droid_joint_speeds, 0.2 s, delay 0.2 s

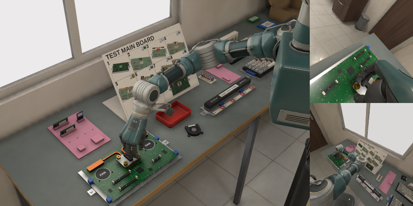R joints 61 19 -78 86 69 -59 -14, 511 109 858, -2 -9 -100, 24 97 -10, 21, tips 13 26 125, 24 63 125, 6 63 125, -10 40 65, -21 39 59. Torso joints 732. Base. Camera 187 949 1802, 23 -74 -63, -96 -30 0

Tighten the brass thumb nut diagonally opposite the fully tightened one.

[0.11, -0.46, 0.02, -0.87, 0.63, -0.87, -2.11, 0.82, 0.000, 0.000, 0.000, 0.000, 0.000, 0.000, 0.000, 0.000, 0.000, 0.000, 0.000, 0.005, 0.000, 0.000, 0.000, 0.000, 0.000, 0.001, 0.00]
